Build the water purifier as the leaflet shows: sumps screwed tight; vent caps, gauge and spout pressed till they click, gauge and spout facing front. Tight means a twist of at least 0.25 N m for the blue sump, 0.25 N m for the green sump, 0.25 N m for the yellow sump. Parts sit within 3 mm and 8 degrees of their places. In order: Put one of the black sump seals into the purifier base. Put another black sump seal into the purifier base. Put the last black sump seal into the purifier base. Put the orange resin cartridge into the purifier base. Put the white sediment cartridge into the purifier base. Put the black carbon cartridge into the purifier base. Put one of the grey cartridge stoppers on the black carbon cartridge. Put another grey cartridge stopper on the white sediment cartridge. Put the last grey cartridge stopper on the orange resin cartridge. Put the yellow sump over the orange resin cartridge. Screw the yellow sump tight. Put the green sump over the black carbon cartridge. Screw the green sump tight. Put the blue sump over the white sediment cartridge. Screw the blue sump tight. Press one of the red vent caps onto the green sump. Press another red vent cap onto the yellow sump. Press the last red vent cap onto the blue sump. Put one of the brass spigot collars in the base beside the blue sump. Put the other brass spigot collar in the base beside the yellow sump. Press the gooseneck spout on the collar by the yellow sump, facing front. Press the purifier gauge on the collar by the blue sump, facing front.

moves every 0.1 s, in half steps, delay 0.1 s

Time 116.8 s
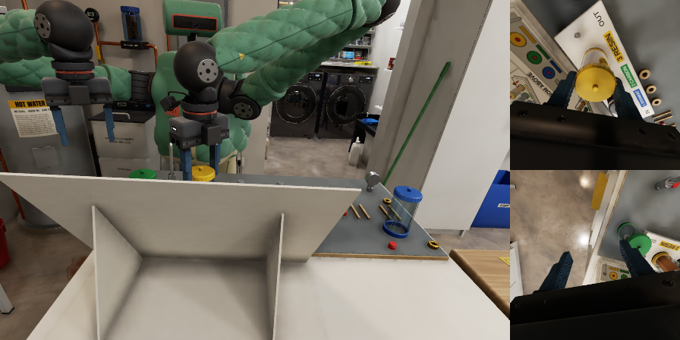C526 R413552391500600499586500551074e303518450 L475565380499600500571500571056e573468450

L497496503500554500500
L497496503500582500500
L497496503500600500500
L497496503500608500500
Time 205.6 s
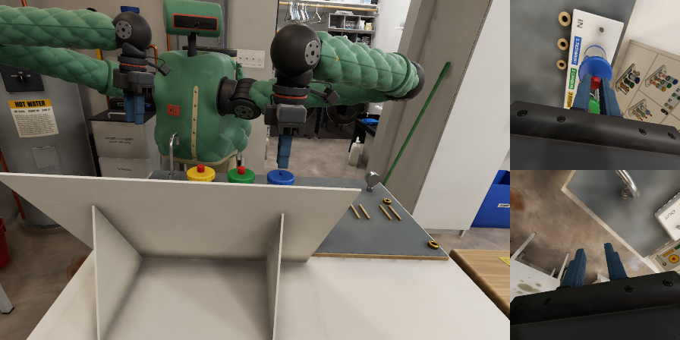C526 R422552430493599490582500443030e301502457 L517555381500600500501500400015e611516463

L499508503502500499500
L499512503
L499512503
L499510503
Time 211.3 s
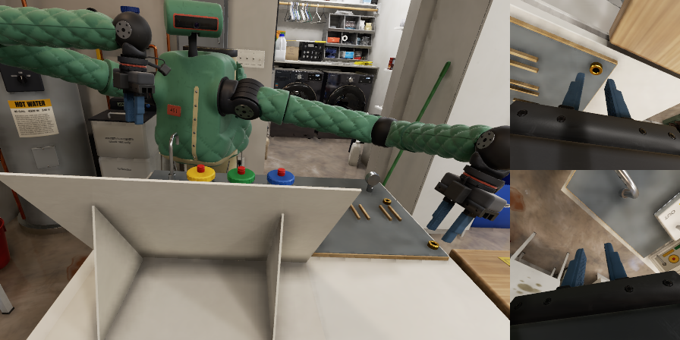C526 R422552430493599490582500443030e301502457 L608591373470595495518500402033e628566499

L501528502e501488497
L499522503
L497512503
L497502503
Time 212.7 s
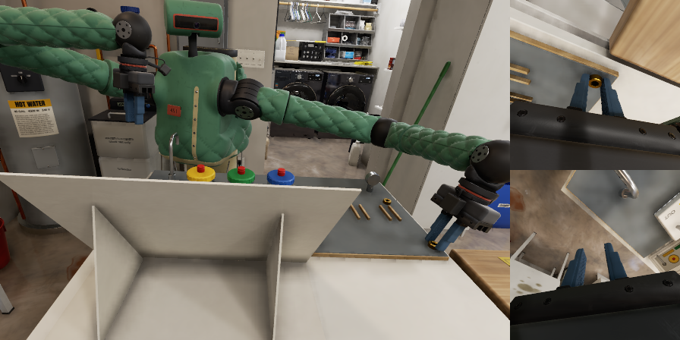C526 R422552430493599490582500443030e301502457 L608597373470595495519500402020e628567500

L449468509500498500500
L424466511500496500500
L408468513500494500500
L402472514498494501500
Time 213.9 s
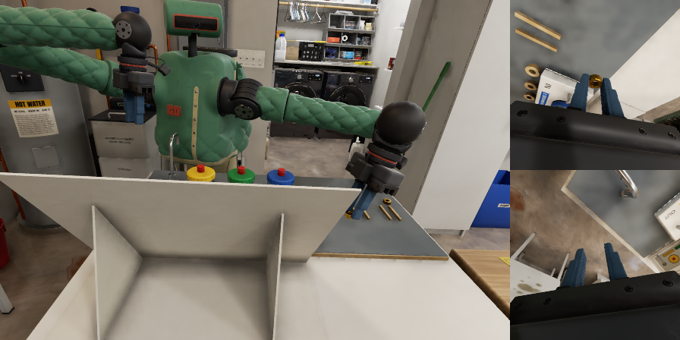C526 R422552430493599490582500443030e301502457 L556582378471595491532500405020e627559493

L414484513
L429490511501498502500
L449498509501498502500
L468502507
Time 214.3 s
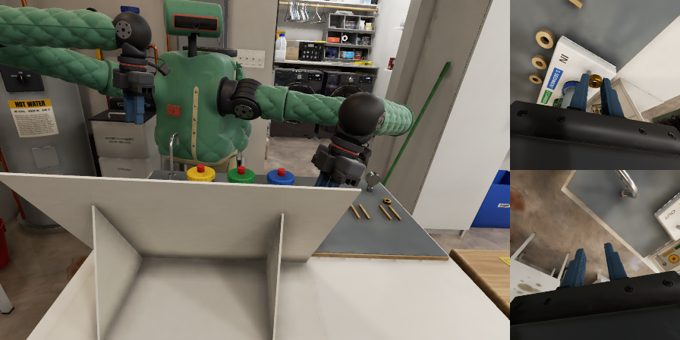C526 R422552430493599490582500443030e301502457 L536580380471595489535500406020e625549486

L485502504
hold
hold
hold
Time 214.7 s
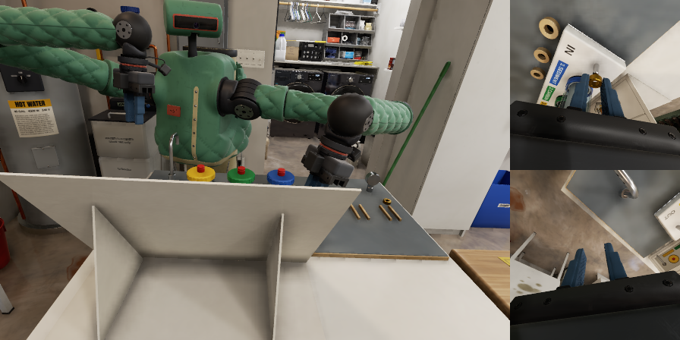C526 R422552430493599490582500443030e301502457 L533581381471595489535500406020e625549485

L499502503
L499510503
L499514503
L499514503
L497514503
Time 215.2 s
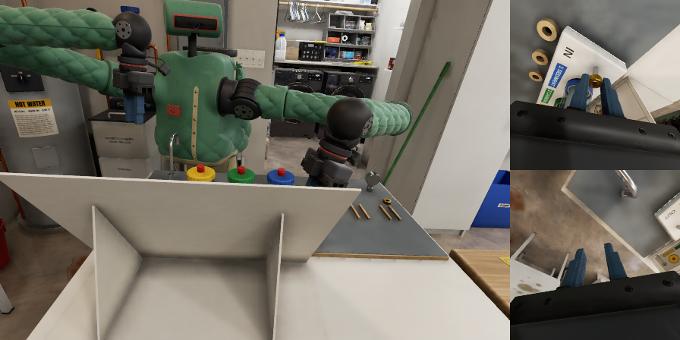C526 R422552430493599490582500443030e301502457 L533584381471595490535500406020e625549486

L497516503
L499518503
L499516503
L499508503
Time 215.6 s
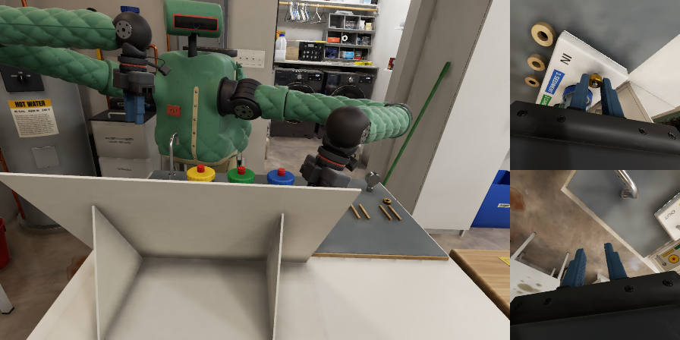C526 R422552430493599490582500443030e301502457 L533588381471595490535500406020e626550486

L499502503
hold
hold
L499496503500500500510
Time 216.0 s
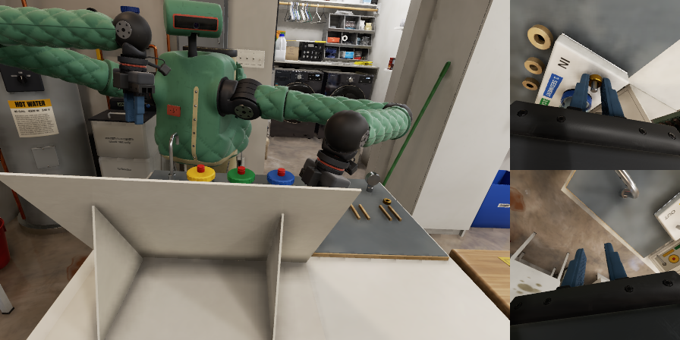C526 R422552430493599490582500443030e301502457 L533589381471595489535500406020e626551486

hold
hold
hold
L497494503
L497480503
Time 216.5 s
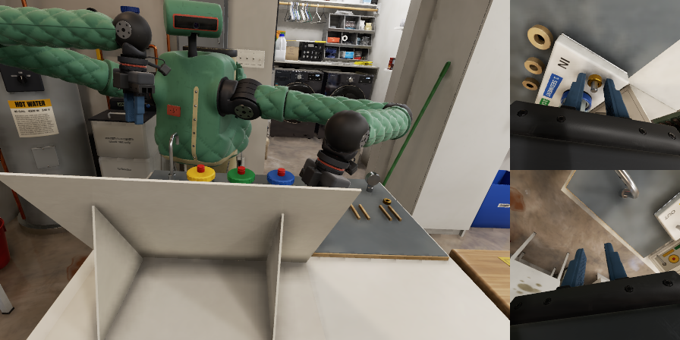C526 R422552430493599490582500443030e301502457 L533589381471595490535501406030e626550486

L502460504499498498500
L512436508499492498500
L525422518501484497500
L552434534503474497500e509530527
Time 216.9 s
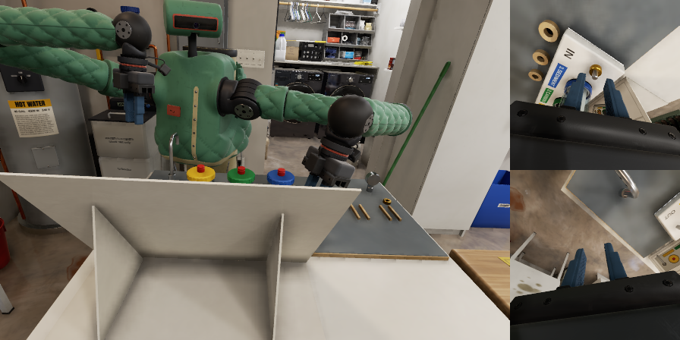C526 R422552430493599490582500443030e301502457 L535579382472595488539500408030e626550486

L576456546503468497503e512556547
L589480551503462497500e508574555
L592494552503456497500e506578559
L592506552503450497500e503578562
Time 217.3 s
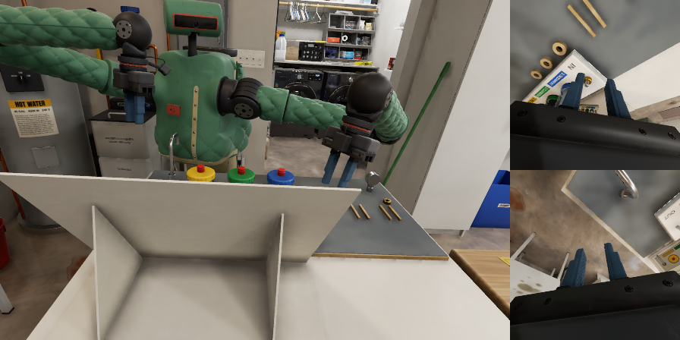C526 R422552430493599490582500443030e301502457 L554572392479596483565501424033e628568500

L590512553503446497500
L590514553501444497500
L593518554499442498500
L593522554497444499500
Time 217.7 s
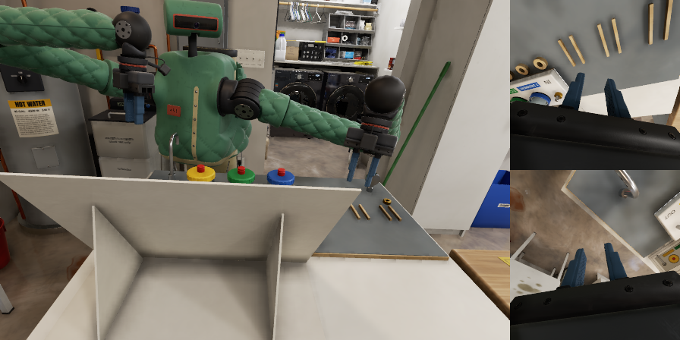C526 R422552430493599490582500443030e301502457 L572575402487596477587500452033e627582511

L589524551497450499500e485558567
L591528550497456499500
L584528549497464499500
L573534543496470500500e490524572
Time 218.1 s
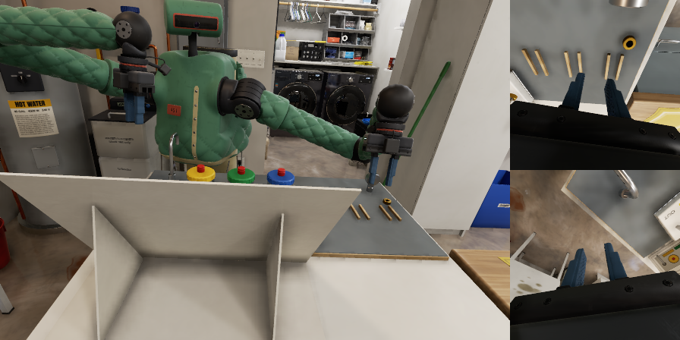C526 R422552430493599490582500443030e301502457 L591581413496596471599500485033e623597526

L556534535496478500500e496502571
L536530524498484501500
L518524512500490500500
L506512504
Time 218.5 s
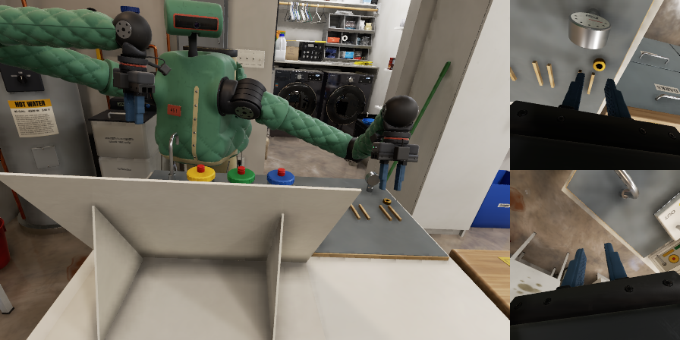C526 R422552430493599490582500443030e301502457 L602589419500595469600500501033e620603541

hold
hold
hold
R488498503 L497506503
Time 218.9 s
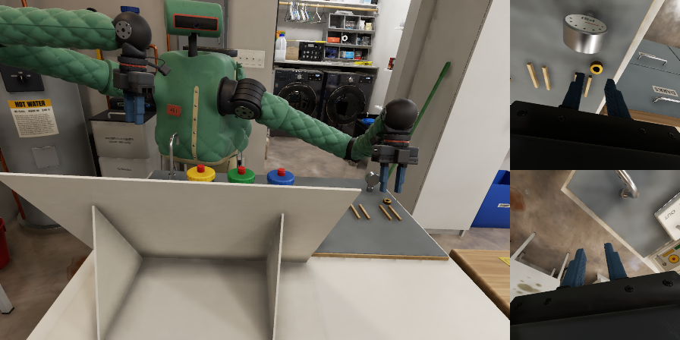C526 R422552430493599490582500443030e301502457 L603589419500595469600500501033e620603541

R473498503 L499518503
R453498503 L499524503
R441496504 L499526503
R441496504e457514532 L499520503
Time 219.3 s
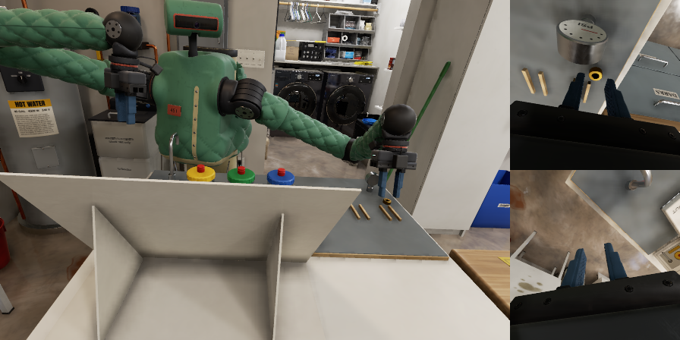C526 R415552430493599490582500443030e296504460 L603594419500595469600500501033e619604543

R449496502e466510528 L499512503
R463498501e477508518 L499506503
R477498501 L499502503
L501500502
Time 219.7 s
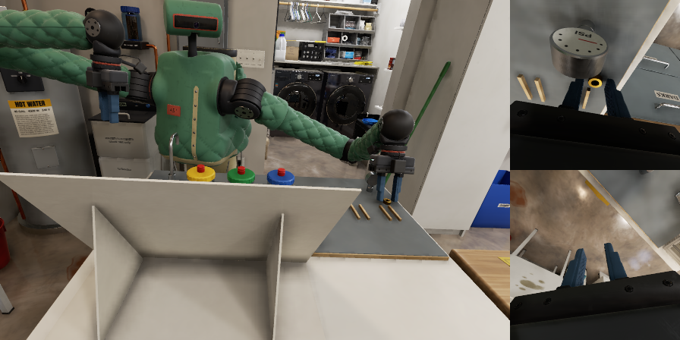C526 R405552430493599490582500443030e287506468 L602597419500595469600500501033e618606545

hold
hold
R497498503 L497496503497500499467
hold
